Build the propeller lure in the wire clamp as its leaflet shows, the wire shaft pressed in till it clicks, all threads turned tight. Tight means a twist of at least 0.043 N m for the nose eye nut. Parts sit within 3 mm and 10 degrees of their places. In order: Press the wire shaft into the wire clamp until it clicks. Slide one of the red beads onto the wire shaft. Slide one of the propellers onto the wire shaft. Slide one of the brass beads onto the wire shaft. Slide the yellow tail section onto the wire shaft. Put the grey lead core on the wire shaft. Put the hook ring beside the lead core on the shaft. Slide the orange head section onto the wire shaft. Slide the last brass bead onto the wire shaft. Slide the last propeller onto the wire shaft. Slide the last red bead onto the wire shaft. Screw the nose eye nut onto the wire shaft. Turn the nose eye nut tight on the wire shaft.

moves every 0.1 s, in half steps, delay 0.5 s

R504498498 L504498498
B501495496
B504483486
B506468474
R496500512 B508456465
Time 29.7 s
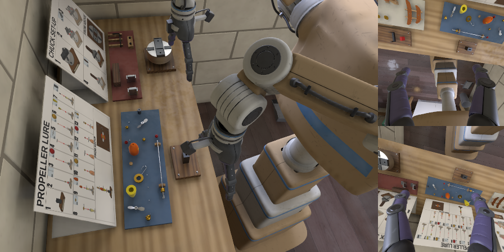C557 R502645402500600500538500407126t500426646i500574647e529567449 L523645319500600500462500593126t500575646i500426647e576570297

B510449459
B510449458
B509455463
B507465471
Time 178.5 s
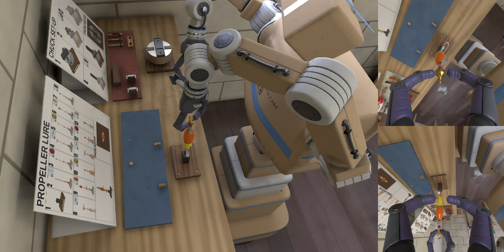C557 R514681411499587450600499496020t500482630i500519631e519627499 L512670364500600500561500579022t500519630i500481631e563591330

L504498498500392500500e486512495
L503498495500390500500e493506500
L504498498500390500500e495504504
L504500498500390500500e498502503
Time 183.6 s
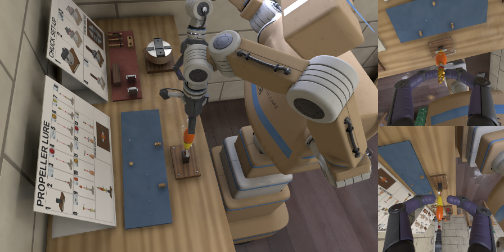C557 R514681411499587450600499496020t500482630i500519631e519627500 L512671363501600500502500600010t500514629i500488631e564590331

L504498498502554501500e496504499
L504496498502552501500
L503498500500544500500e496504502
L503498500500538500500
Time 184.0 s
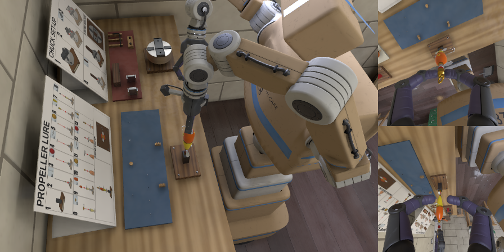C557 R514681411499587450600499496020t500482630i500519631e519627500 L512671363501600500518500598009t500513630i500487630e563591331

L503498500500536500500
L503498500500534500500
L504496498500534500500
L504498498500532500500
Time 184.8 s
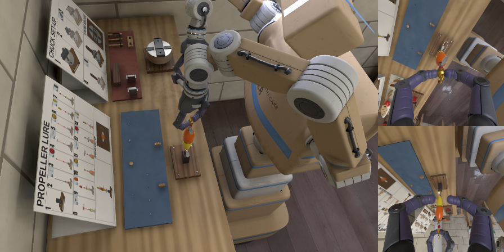C557 R514681411499587450600499496020t500482630i500519631e519627500 L512671363500600499575500566009t500513630i500487630e564590331

Lt500496498i500507497
Lt500501500i500499500
L503498500t500503500i500497500
Lt500505500i500495500
Lt500511501i500490500
Lt500508500
Lt500504500i500495500
hold
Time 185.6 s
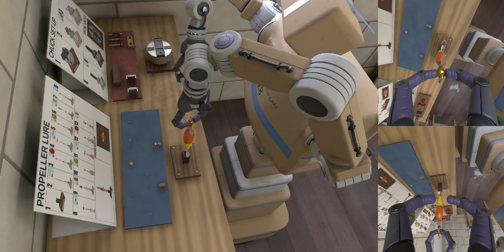C557 R514681411499587450600499496020t500482630i500519631e519627500 L512671363500600499584500554010t500514630i500487631e565590332

hold
hold
hold
L504494498
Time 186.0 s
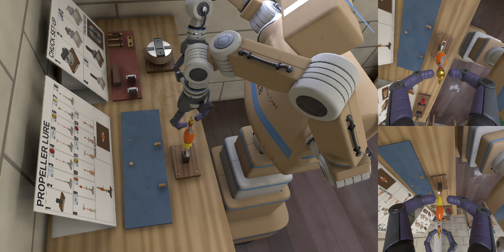C557 R514681411499587450600499496020t500482630i500519631e519627500 L512671364500600499584500554026t500522631i500480631e565590332

L504484498502494501500
L502470497502486501500
L505454493500476500500
L508446486500470500500
L517456466500468500500
L523470443500466500500
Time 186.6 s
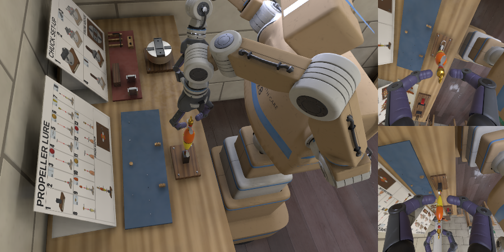C557 R514681411499587450600499496020t500482630i500519631e519627499 L512670363500600499584500555030t500524630i500477631e565590332

L529482428500466500500e511490446
L532488424498468499500e504498439
L528492436500476497500e503502451
L520494455498484499500e500504468
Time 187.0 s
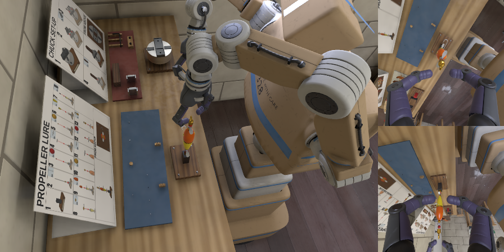C557 R514681411499587450600499496020t500482630i500519631e519627499 L512662362500600500575500567030t500524630i500477631e568588332

L512494476498490499500
hold
hold
hold
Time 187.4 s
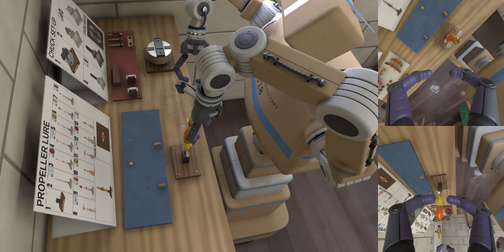C557 R514681411499587450600499496020t500482630i500519631e519627499 L518657347500600500554500584030t500524630i500477631e572585320

hold
hold
L502498497
hold
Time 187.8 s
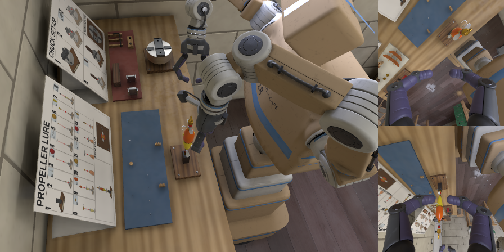C557 R514681411499587450600499496020t500482630i500519631e519627500 L520657342501600500548500587030t500524630i500477631e573586315

hold
hold
hold
hold
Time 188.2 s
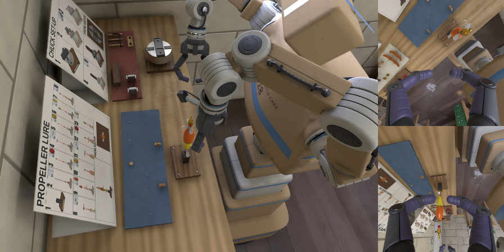C557 R514681411499587450600499496020t500482630i500519631e519627500 L520657343501600500549500587030t500524630i500477631e573586315

hold
hold
hold
hold
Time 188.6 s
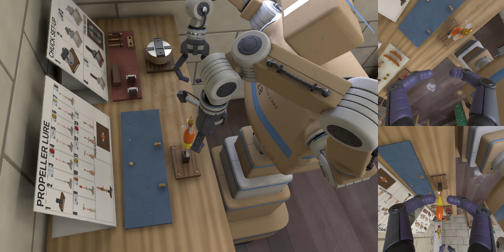C557 R514681411499587450600499496020t500482630i500519631e519627500 L520657342501600500549500587030t500524630i500477631e573586315

done
